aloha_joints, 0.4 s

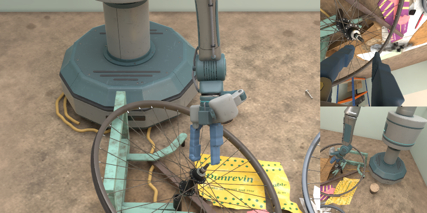R joints -32 97 71 37 -30 29, 623 277 292, 64 4 -77, 44 80 40, 49. Torso joints 10. Camera 1488 171 1285, -73 -3 -68, -2 100 -2
[-0.553, 1.701, 1.243, 0.647, -0.528, 0.500, 0.55, 0.010]

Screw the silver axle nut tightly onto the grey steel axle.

[-0.529, 1.717, 1.266, 0.488, -0.596, 0.322, 0.50, 0.010]
